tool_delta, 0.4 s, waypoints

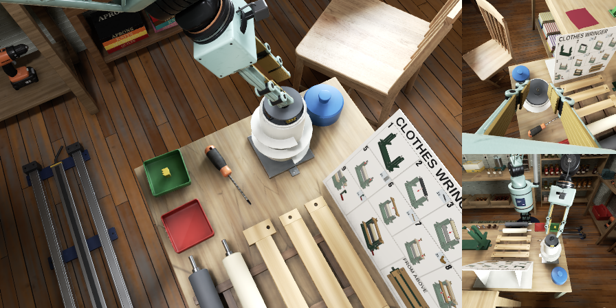R 43 716 476, 49 87 2, 4 0 -100, 52. Camera 1034, -8 91 41, 100 8 0

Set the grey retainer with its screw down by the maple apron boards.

R490499526500500500492
